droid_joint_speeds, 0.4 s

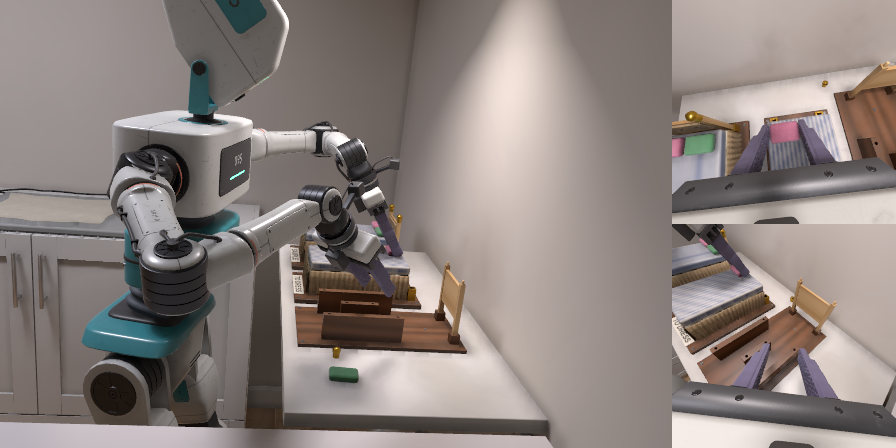R joints 70 58 -66 125 -103 58 11, 469 -87 1044, 40 58 -71, 82 -57 0, 53. L joints 92 55 -87 126 -117 90 84, 488 238 1025, 49 13 -86, 25 -97 0, 53. Torso joints 399. Base. Camera 518 -1215 1473, -12 96 -27, 98 15 10

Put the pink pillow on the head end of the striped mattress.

[0.00, 0.00, 0.00, 0.00, 0.00, 0.00, 0.00, 0.59, 0.00, 0.00, 0.00, 0.00, 0.00, 0.00, 0.00, 0.48, 0.000, 0.000, 0.000, 0.000]
